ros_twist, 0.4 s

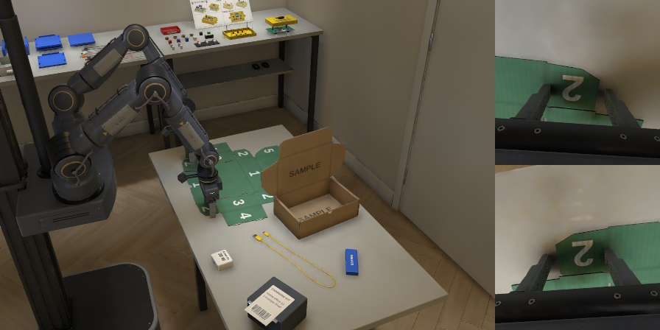R 474 -207 14, 0 5 -100, 1 100 5, 75. L 477 118 14, 0 -5 -100, 0 100 -5, 75. Base. Camera 194 -1553 1085, 25 80 -55, 95 -31 -2

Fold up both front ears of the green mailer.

right_twist: {linear: {x: -0.001, y: 0.030, z: 0.006}, angular: {x: 0.00, y: -0.01, z: 0.00}}
right_gripper: {position: 0.075}
left_twist: {linear: {x: 0.000, y: -0.028, z: 0.006}, angular: {x: 0.00, y: 0.00, z: 0.00}}
left_gripper: {position: 0.075}
cmd_vel: {linear: {x: 0.000, y: 0.000}, angular: {z: 0.000}}
